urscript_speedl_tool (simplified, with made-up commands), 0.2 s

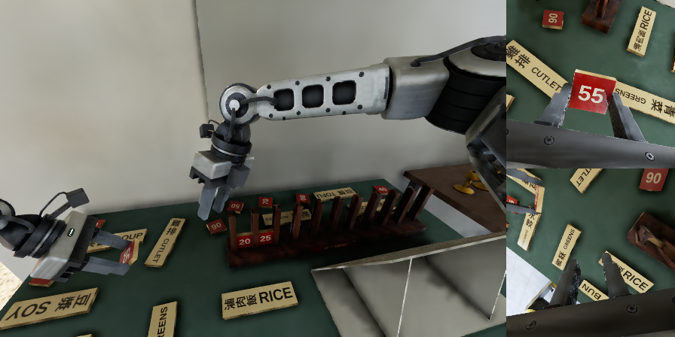R -83 269 292, -32 94 -13, 55 30 78, 30. L -273 370 257, 61 75 25, 38 1 -93, 49. Base. Camera 499, 0 51 86, 100 0 0

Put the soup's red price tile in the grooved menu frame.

right: speedl(in_tool([0.016, -0.163, 0.110, 0.58, 0.21, 1.39]), a=5)
right: rq_move(186)
left: speedl(in_tool([0.165, 0.146, 0.088, -0.02, 0.64, -0.01]), a=5)
left: rq_move(172)
set_base([0.000, 0.000, 0.00])
